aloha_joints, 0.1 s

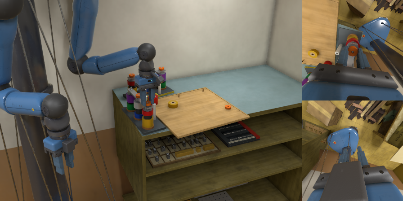R joints 8 -31 135 0 -104 0, 240 -238 123, 0 0 -100, -15 -99 0, 30. L joints 11 -22 133 0 -111 134, 282 256 140, 0 0 -100, -58 -82 0, 28. Torso joints 832. Base. Camera 894 -888 808, -41 79 -46, 89 46 -1
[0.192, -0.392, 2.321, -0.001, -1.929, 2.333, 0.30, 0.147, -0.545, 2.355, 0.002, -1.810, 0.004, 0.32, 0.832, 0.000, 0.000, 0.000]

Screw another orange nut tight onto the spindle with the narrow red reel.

[0.187, -0.394, 2.322, -0.001, -1.928, 1.814, 0.20, 0.152, -0.545, 2.355, 0.002, -1.809, -0.001, 0.32, 0.832, 0.000, 0.000, 0.000]
